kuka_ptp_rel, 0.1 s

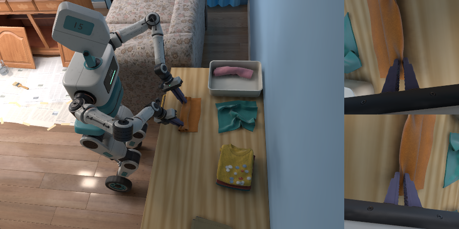R joints 103 31 -127 116 -132 46 13, 502 -75 24, 49 23 -84, 86 0 51, 11. L joints 102 35 -126 117 -131 46 9, 502 98 24, 49 -22 -84, -86 0 -50, 11. Torso joints 305. Base. Camera 768 -1082 1493, -18 58 -79, 98 14 -11

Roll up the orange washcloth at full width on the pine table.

R: GRIP(8.2)
L: PTP_REL {A1 0.04, A2 0.10, A3 0.00, A4 -0.08, A5 0.28, A6 -0.26, A7 -0.25}
L: GRIP(8.1)
